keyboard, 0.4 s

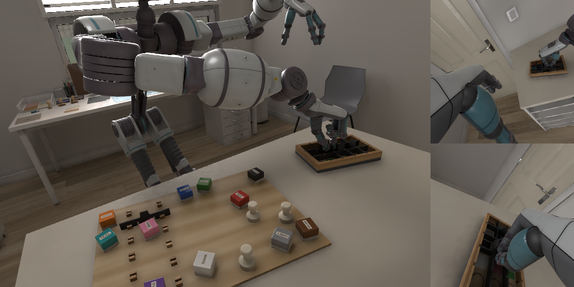R 325 379 683, 14 99 -6, 99 -14 4, 0, tips 22 47 153, 25 67 156, 8 55 81. L 332 101 1063, 0 100 0, -70 0 71, 119, tips 22 14 152, 30 -130 154, 6 -130 154. Camera 425, -4 44 89, 100 10 0

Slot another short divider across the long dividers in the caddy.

R> a1 r11 thumb 0 -5 0 index -1 5 0
